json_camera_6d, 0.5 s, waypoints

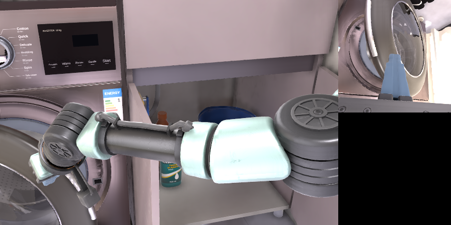R -230 127 662, -42 42 81, -76 32 -56, 0. Camera 973, 0 -90 -44
{"arm": {"position": [-0.230, 0.127, 0.662], "rotation": [0.494, 0.850, -0.184, -0.763, 0.323, -0.560], "gripper": 0.000}}

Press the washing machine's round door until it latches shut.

{"arm": {"position": [-0.241, 0.162, 0.716], "rotation": [0.495, 0.849, -0.186, -0.759, 0.318, -0.568], "gripper": 0.000}}
